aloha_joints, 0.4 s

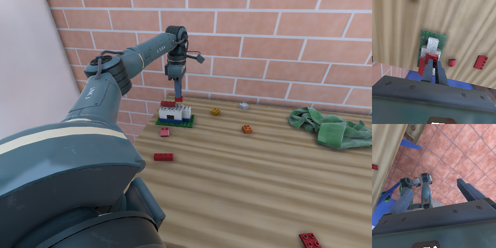R joints 131 68 -95 116 -60 112 -127, 330 -301 278, 0 0 -100, 0 -100 0, 110. L joints 98 69 -86 49 -94 101 -65, 450 627 135, 0 -2 -100, -71 -70 2, 8. Torso joints 300. Base. Head 54 34. Camera 81 71 446, 49 67 -57, 81 -59 0
[1.703, 1.200, -1.505, 0.852, -1.638, 1.754, -1.139, 0.08, 2.290, 1.190, -1.656, 2.023, -1.052, 1.963, -2.214, 1.00, 0.300, 0.000, 0.000, 0.000, 0.940, 0.601]

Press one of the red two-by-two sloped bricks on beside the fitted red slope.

[1.686, 1.141, -1.511, 0.715, -1.655, 1.723, -1.201, 0.00, 2.290, 1.190, -1.657, 2.022, -1.051, 1.964, -2.214, 1.00, 0.300, 0.000, 0.000, 0.000, 0.939, 0.601]
